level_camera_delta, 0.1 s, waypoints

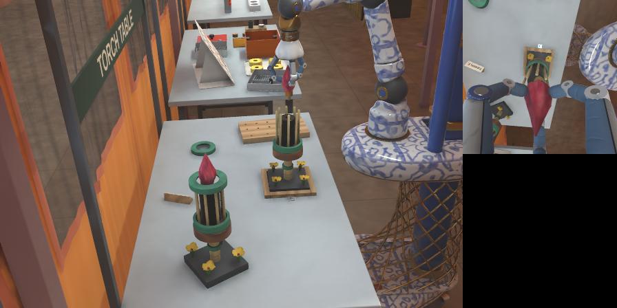R 155 610 1555, -1 100 2, 92 2 -38, 35, tips 0 -29 132, 20 12 132, -21 11 132. Base. Camera 985, -3 49 87, 100 6 0

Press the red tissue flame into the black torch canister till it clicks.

R494512470499497500486t500507497i489494494m512493493 B500500500
